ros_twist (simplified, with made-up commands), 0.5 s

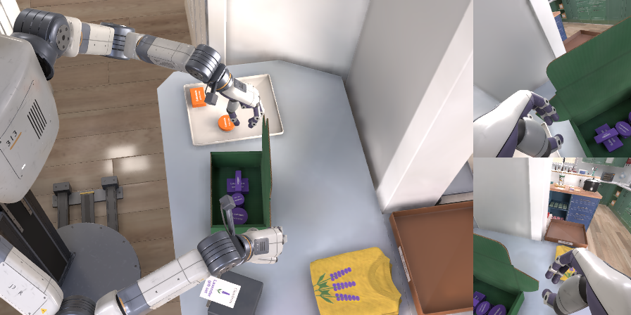R 649 20 1114, -15 46 -88, 95 31 -1, 16, tips 15 33 123, 23 65 125, 6 64 124, -10 40 65, -21 39 58. L 514 338 1065, 6 -19 -98, -95 -30 0, 22, tips 15 -28 124, 24 -65 125, 7 -66 125, -10 -40 66, -21 -39 59. Base. Camera 717 -522 2443, -12 47 -87, 96 28 2

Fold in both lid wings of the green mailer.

right_twist: {linear: {x: 0.027, y: 0.067, z: -0.046}, angular: {x: -0.30, y: -0.10, z: 0.02}}
right_gripper: {position: 0.022}
right_thumb: {thumb_x: 0.000, thumb_y: -0.008, thumb_z: 0.002}
right_index: {index_x: 0.000, index_y: 0.000, index_z: 0.000}
right_middle: {middle_x: 0.001, middle_y: 0.003, middle_z: 0.002}
right_ring: {ring_x: 0.000, ring_y: 0.000, ring_z: 0.004}
right_little: {little_x: 0.000, little_y: -0.001, little_z: 0.003}
left_twist: {linear: {x: 0.087, y: 0.083, z: 0.025}, angular: {x: -0.18, y: -0.06, z: 0.00}}
left_gripper: {position: 0.022}
left_thumb: {thumb_x: 0.000, thumb_y: 0.000, thumb_z: 0.000}
left_index: {index_x: 0.000, index_y: 0.000, index_z: 0.000}
left_middle: {middle_x: 0.000, middle_y: 0.000, middle_z: 0.000}
left_ring: {ring_x: 0.000, ring_y: 0.000, ring_z: 0.000}
left_little: {little_x: 0.000, little_y: 0.000, little_z: 0.000}
cmd_vel: {linear: {x: 0.000, y: 0.000}, angular: {z: 0.000}}
